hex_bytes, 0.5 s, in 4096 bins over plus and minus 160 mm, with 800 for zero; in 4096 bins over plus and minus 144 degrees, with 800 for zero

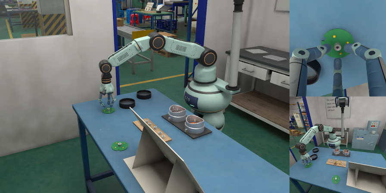R -240 700 1511, 1 100 0, -84 1 55, 30, tips 0 -23 146, 20 11 146, -20 11 146. Base. Camera 749, 0 39 92, 100 0 0

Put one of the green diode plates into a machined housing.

7DE8109607FF800804C87800800800800800800800800800800800800
